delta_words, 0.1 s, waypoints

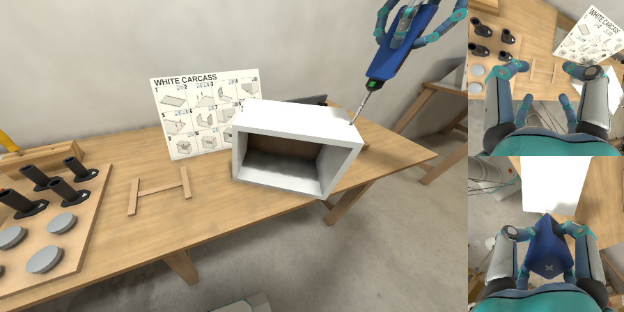R 299 32 344, -3 100 2, 81 1 58, 34, tips 0 -23 121, 27 0 122, 0 25 122, -21 0 121. L -370 42 223, 10 82 57, 12 -57 81, 70, tips 0 41 123, 42 0 123, 0 -42 123, -41 0 123. Base. Head -15 42. Camera 428, 0 67 74, 100 0 0

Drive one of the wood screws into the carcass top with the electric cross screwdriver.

R right 2 down 13 tipnear 1 cw 1 close 14t500538469i451500454m500452454r545500455 L down 1 away 1 tipaway 0 open 1t500500500i500500500m500500500r500500500 B499500500 E501500
